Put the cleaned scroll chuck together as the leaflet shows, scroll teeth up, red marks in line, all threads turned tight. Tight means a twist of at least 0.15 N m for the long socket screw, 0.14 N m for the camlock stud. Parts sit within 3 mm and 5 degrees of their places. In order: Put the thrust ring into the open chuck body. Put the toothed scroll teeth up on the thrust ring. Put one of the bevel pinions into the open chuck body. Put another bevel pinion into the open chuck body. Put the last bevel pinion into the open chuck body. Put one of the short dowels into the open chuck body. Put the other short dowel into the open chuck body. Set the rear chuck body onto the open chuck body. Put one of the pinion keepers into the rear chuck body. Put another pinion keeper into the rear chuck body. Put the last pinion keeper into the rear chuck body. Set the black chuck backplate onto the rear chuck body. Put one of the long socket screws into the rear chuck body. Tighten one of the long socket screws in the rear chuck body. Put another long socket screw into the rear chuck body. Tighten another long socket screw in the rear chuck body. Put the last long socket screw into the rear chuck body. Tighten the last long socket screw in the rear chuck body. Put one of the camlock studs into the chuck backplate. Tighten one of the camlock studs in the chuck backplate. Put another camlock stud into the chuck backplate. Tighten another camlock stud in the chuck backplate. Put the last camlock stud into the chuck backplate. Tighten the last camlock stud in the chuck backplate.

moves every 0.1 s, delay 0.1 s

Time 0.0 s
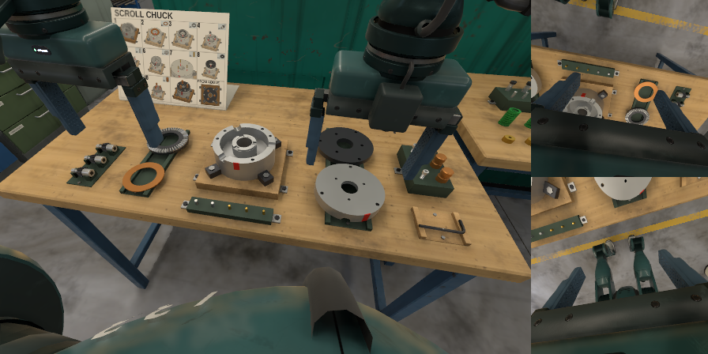C547 R528552303499600501598501478110e599510280 L448549313500600499402500522110e386490271 E513547

hold
B502502500
B506508501
B512516503
B518523505
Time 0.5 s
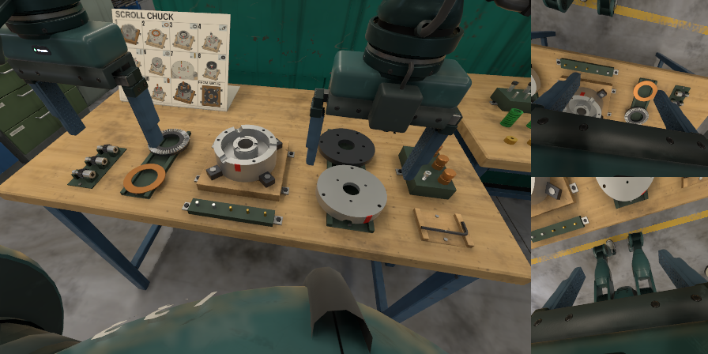C547 R528552304499600501598501478110e600510279 L448549313500600499402500522110e387491270 E513547

B522528506
B525532506
B526533506
B526532506
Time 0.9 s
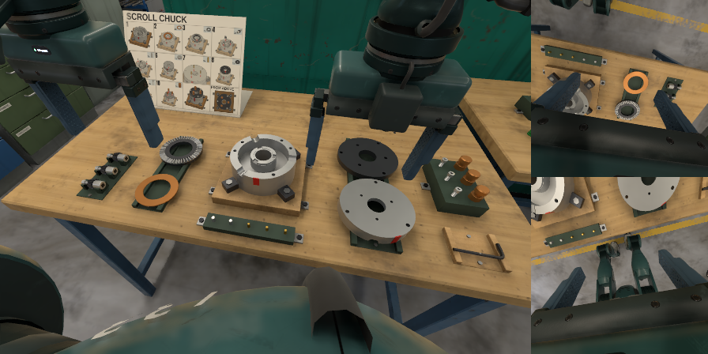C547 R528552304499600501598501478110e599510280 L448549313500600499402500522110e386491271 E513547

B523529506
B519525505
B514519503
B509511502
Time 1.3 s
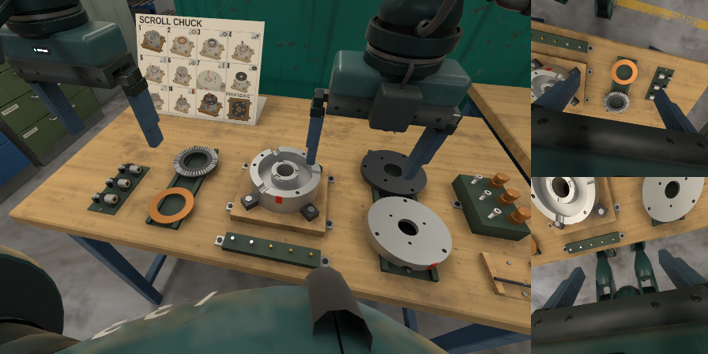C547 R528552303500600501598501478110e599510279 L448549313500600499402500522110e387490270 E513547

hold
hold
hold
hold
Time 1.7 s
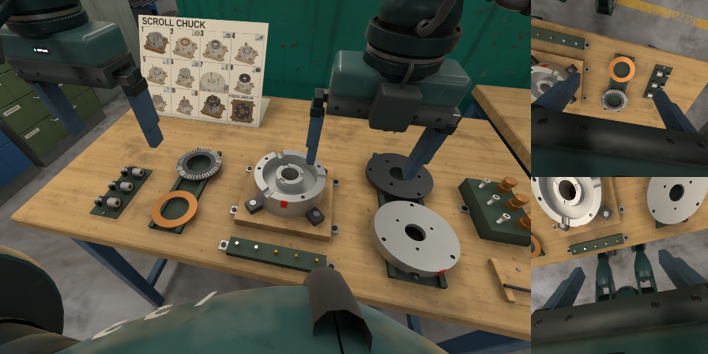C547 R528552304499600501598501478110e599510280 L448549313500600499402500522110e386491271 E513547

hold
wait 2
E495500
E480500
E461499
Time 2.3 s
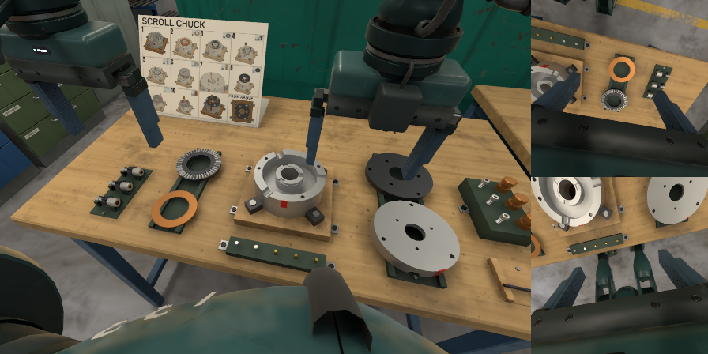C547 R527552304499600501598501480110e598510282 L446549312500600499402500520110e385490268 E511547

E454499
E464499
hold
hold
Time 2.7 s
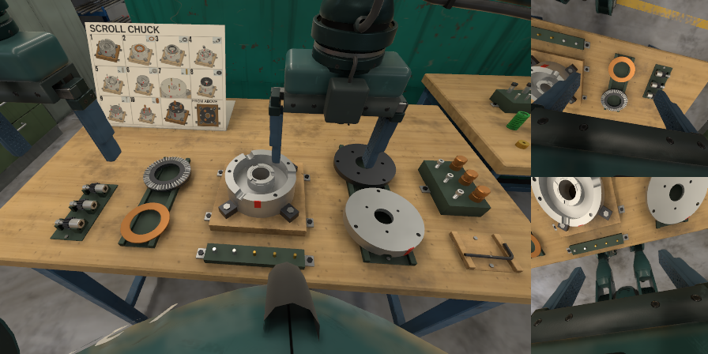C547 R515553307499600501600501496110e589510296 L434549303500600499400500505110e381491250 E503547

hold
hold
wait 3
L499500500
L496501501500498500500
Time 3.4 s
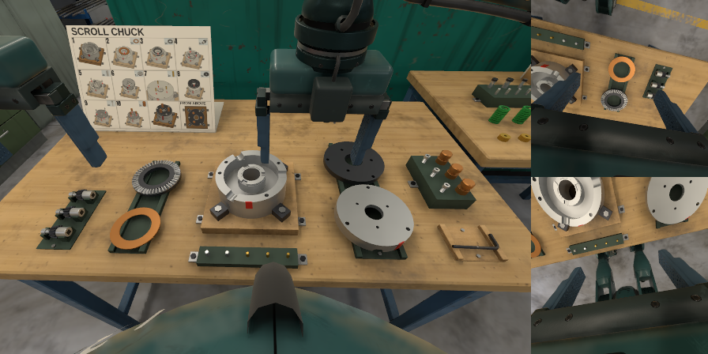C547 R514553308499600501600501497110e587510298 L433549302500600499400500503110e380491248 E502547

L492502502501497499500
L488502503502495499500e494506492
L484503503502493499500e494506489
L481505503502492499500e492509488
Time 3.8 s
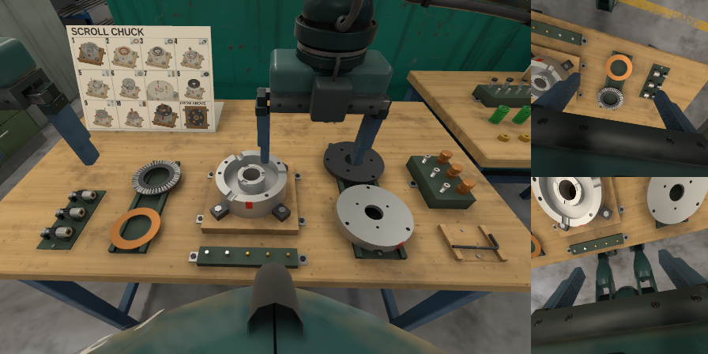C547 R514553308499600501600501497110e587510298 L427550303502600501400502494110e378493245 E502547

L478508503502491498500e490514487
L475510503502490498500e489517486
L474512503502490498500e488520487
L475515503501489497500e488522488
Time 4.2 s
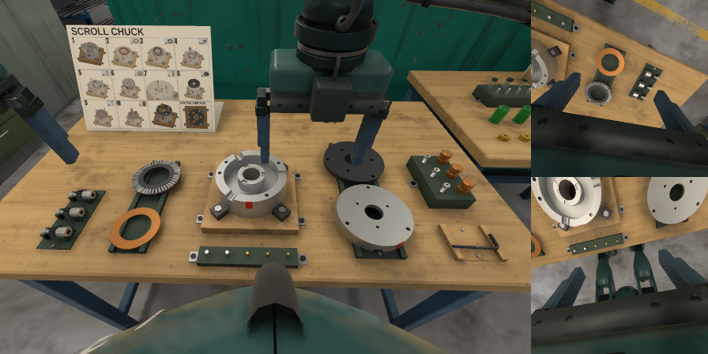C547 R514552308499600501600501497110e588510298 L417555304505600505402506480110e373501240 E502547

L476519502501489496500e488525488
L478523502500490496500
L482526502500491496500
L486529502499492497500e490531496
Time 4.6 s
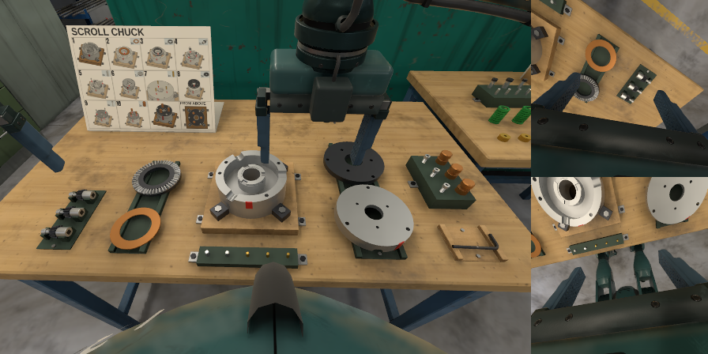C547 R514553308499600501600501497110e588510298 L409564305510599506406511467110e368512235 E502547

L491531503499494497500e491534500
L496533504498495496500e493533504
L502534505498497497500e495532509
L507534506498499498500e495534512
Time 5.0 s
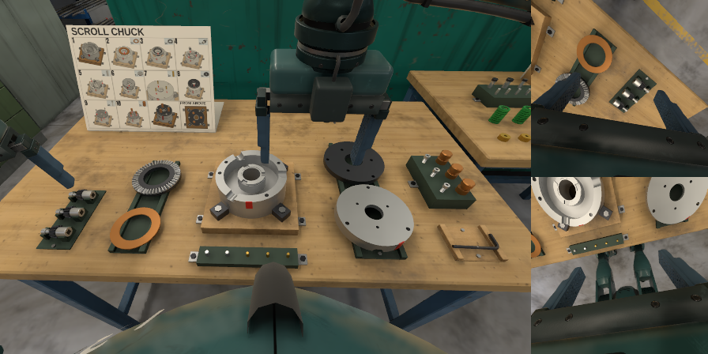C547 R514552308499600501600501497110e588510298 L407578306515599504410515460110e365526237 E502547

L511533507498500499500e498532516
L514531508498502499500e501528518
Re500500500 L517530508498503500500e502524521
L519527508499504502500e503519523
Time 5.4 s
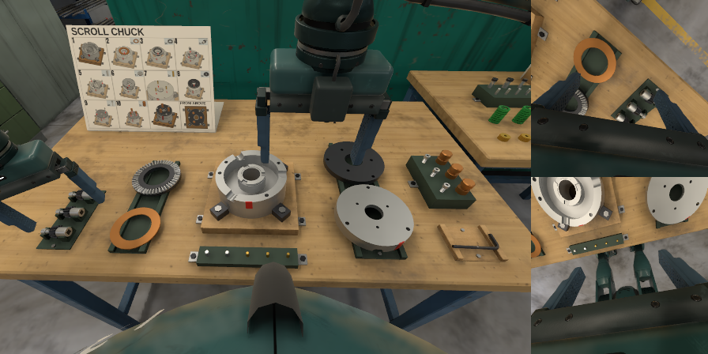C547 R514553308499600501600501497110e588510298 L412591309516599501409515462110e365539244 E502547

L520523509499505503500e505515526
L520522508499506503500e506513525
L518519508500506504500e507511524
L516516507501506505500e507508522
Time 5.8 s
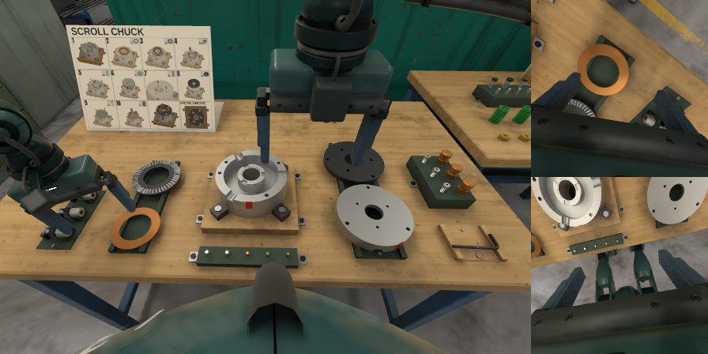C547 R514552308499600501600501497110e587510298 L421601313511599499405510469110e367545255 E502547

L514512506501506505500e507505520
L512510506501506505500e507502519
L510509505501505504500e506500516
L508507505501504504500e505498514
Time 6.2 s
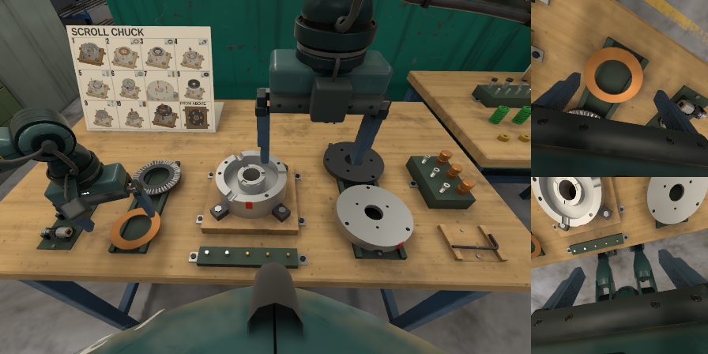C547 R514553308499600501600501497110e587510298 L426605315504600499403504478110e370546263 E502547

L506505504501503503500e505500511
L504503503500502503500e503500508
L502502501500502502500e502499505
hold
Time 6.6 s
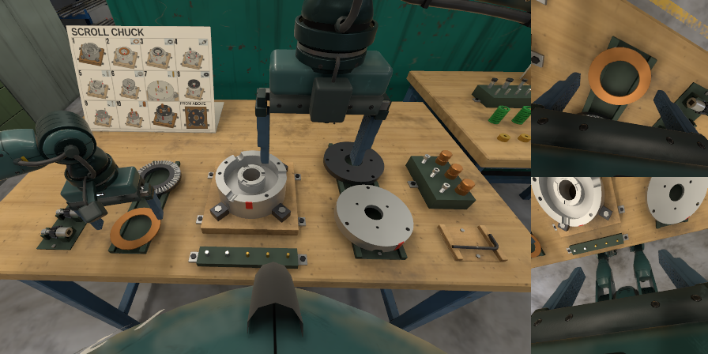C547 R514553308499600501600501497110e587510298 L428607317500600500402500481110e372546267 E502547

hold
L500501500
L500508500
L499514500
L499517500
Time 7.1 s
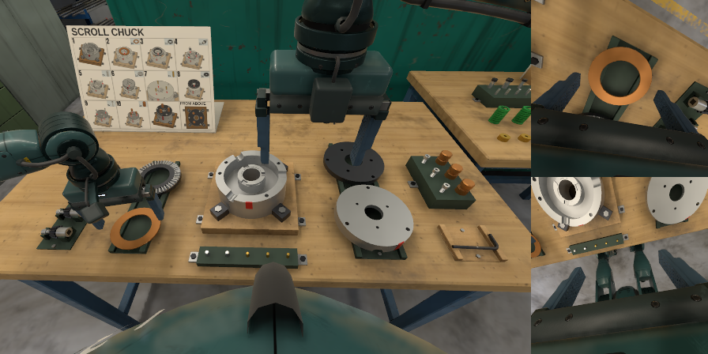C547 R514553308499600501600501497110e587510298 L428610317500600500402500482110e372547267 E502547

L500515500
L501509500
L500503500501500499500
L500500500
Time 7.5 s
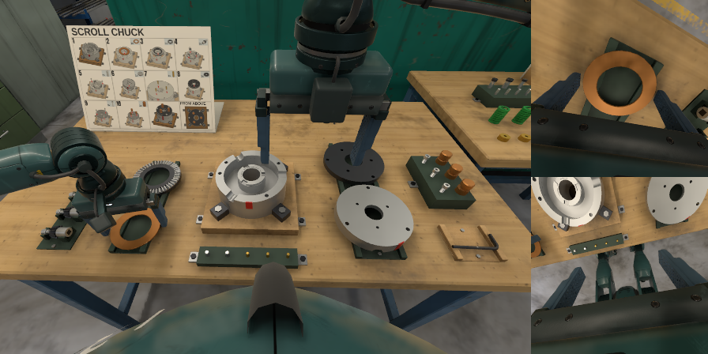C547 R514553308499600501600501497110e588510298 L428614317500600500402500482110e372548267 E502547

hold
hold
hold
R505500500500500500460 L500500500500500500482
R513501500500500500460 L500499500
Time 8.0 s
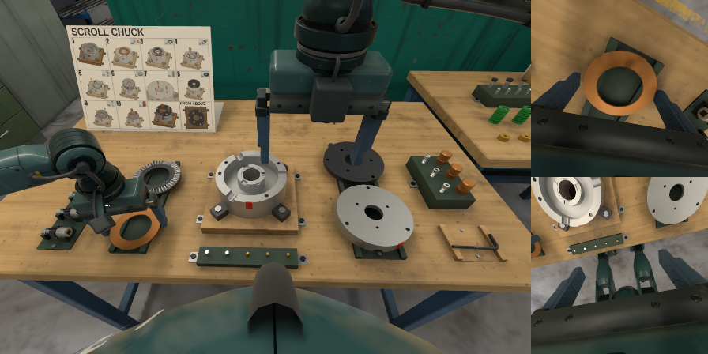C547 R514553308499600501600501497107e588510298 L428614317501600500402501482108e372548267 E502547

R525503501500500500460 L500493500
R535506501500500500460 L501485500
R546510502500501500460 L505473502
R552515502500501499460 L510464503
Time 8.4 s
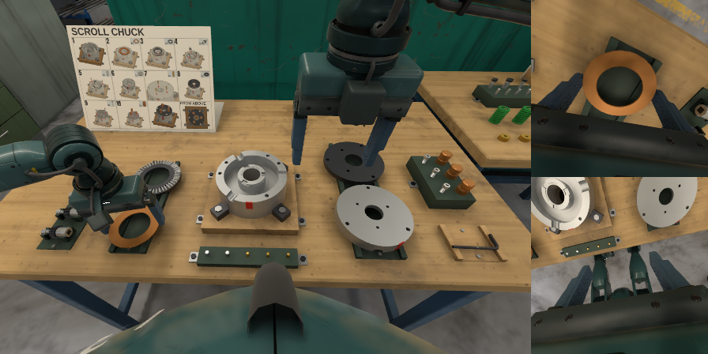C547 R526555308499600501600501497076e601515292 L428610317501600500402501482103e372546267 E502547

R553521502499501499460e541517469 L521460508
R548526501499501500460 L532462511
R539530501500501500467 L542468515
R527530501 L547475518e533495545
